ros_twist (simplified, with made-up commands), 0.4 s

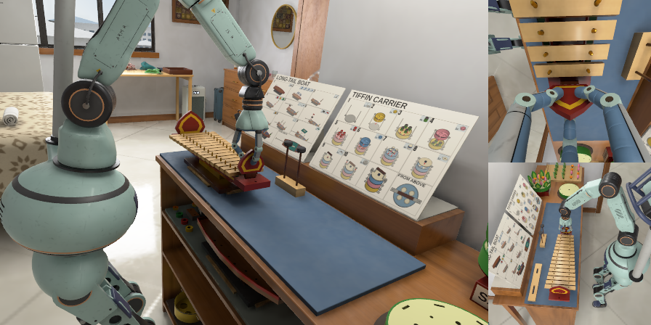R 396 -142 157, 0 -11 -99, 85 -52 5, 17, tips 0 -20 147, 17 8 147, -9 6 148. Base. Camera -130 -968 501, 49 80 -34, 87 -50 7

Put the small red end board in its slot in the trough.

twist: {linear: {x: -0.001, y: -0.001, z: -0.022}, angular: {x: 0.02, y: -0.02, z: 0.00}}
gripper: {position: 0.002}
thumb: {thumb_x: 0.000, thumb_y: 0.000, thumb_z: 0.000}
index: {index_x: 0.000, index_y: 0.000, index_z: 0.000}
middle: {middle_x: 0.000, middle_y: 0.000, middle_z: 0.000}
cmd_vel: {linear: {x: 0.000, y: 0.000}, angular: {z: 0.000}}
